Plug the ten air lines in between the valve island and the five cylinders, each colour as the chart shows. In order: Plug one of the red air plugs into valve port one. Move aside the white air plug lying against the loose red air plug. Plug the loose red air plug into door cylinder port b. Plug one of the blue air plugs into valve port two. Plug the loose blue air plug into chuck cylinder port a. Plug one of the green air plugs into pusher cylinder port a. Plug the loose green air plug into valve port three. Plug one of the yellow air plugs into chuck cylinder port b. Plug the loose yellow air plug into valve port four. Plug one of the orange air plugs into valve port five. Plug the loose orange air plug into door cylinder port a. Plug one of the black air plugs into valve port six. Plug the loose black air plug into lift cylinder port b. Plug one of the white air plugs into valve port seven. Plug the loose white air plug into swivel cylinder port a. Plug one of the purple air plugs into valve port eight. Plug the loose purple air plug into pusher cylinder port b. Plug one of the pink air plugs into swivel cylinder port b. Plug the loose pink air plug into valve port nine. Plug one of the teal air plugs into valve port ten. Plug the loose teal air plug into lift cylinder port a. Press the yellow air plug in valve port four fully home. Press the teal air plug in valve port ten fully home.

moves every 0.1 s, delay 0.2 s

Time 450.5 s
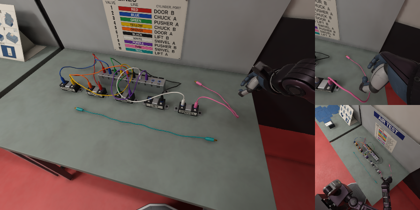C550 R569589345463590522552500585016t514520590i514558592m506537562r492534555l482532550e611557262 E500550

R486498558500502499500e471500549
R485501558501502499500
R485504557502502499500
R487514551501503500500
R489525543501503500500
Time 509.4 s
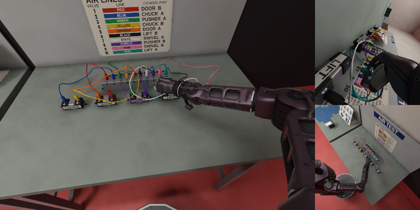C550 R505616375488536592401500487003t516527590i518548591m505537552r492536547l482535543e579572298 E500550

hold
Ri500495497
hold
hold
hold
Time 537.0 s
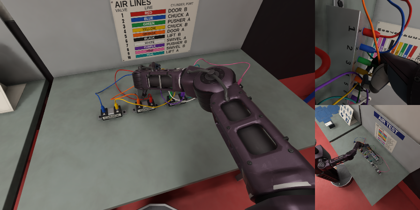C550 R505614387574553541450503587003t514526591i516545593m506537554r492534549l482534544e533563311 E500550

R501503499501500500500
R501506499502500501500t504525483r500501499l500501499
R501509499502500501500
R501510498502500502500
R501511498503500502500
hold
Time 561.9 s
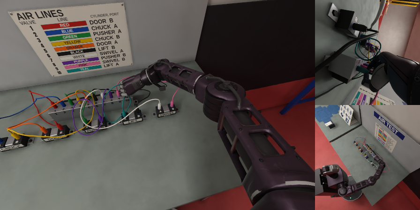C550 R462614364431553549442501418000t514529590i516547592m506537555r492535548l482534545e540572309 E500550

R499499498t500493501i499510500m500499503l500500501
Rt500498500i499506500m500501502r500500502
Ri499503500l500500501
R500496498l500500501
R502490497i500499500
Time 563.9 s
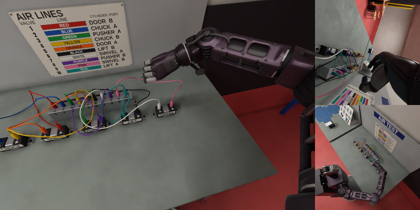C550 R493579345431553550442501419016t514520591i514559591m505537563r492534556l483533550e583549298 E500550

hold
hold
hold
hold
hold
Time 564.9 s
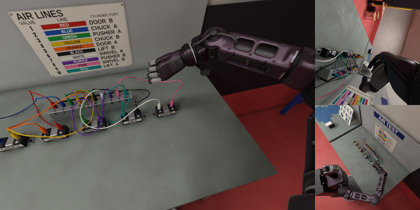C550 R494578345431553549442500418016t514520591i514559591m505537563r492534556l483533550e583549297 E500550

done
